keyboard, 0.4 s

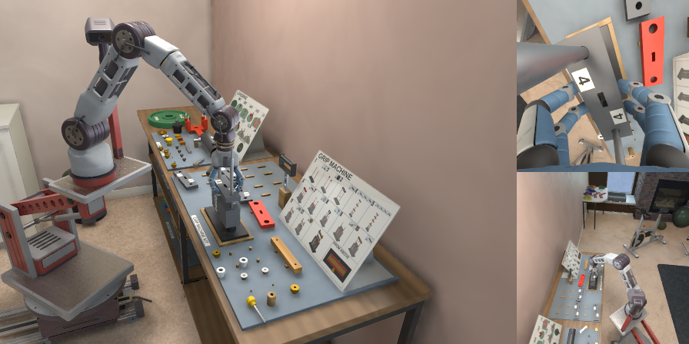R -92 629 1140, 0 100 0, 100 0 8, 49, tips 18 -38 146, 18 26 146, -18 39 146, -18 -26 146. Base. Camera 798, 2 44 90, 100 -4 0

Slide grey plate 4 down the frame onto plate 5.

> f28 x15
